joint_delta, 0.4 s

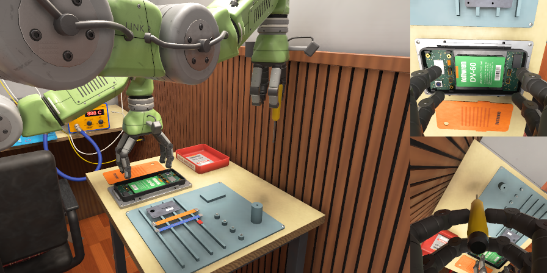R joints -12 36 35 47 105 165 -91, 627 -86 1061, 0 0 -100, -89 -46 0, 11, tips 19 -14 130, 18 13 131, -18 6 130, -18 -6 130. L joints -7 -10 37 86 120 148 119, 454 153 892, 0 0 -100, -99 14 0, 93, tips 19 54 149, 18 -54 149, -18 -54 149, -18 54 148. Torso joints 772. Base. Camera 116 -478 1218, 61 72 -34, 76 -65 0

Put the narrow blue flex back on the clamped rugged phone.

R500500501500500500500489t499508496i504486492m500489492r500511493 L500500500500500500500534t500520498i500480498m500480498r500520498 B500500500
